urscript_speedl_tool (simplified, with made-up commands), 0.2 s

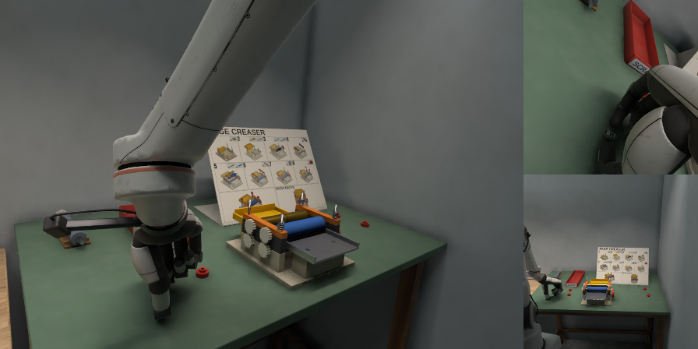R -140 336 495, 13 99 5, -31 -1 95, 12, tips 24 43 155, 25 91 157, 9 62 105, -14 57 94, -30 55 85. Base. Camera 335, 2 20 98, 100 -8 0

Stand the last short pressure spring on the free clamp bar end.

speedl(in_tool([-0.001, 0.001, 0.002, 0.00, 0.00, 0.00]), a=5)
rq_move(245)
set_thumb([0.000, 0.028, -0.002])
set_index([0.000, -0.021, -0.002])
set_middle([0.000, 0.000, 0.000])
set_ring([0.000, 0.000, 0.000])
set_little([0.000, 0.000, 0.000])
set_base([0.000, 0.000, 0.00])
